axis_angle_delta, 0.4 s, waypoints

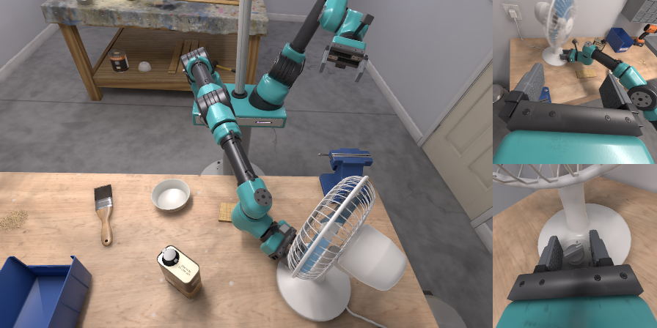R 920 135 59, 57 77 -29, 80 -60 0, 46. L 513 249 404, 89 -36 -28, -37 -93 3, 94. Camera 1196 -82 767, -66 9 -75, 4 100 8

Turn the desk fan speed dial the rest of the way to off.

right position: -0.1 -0.1 0.0; rotation: -0.05 0.07 -1.00 17.3
left position: 0.0 0.0 0.0
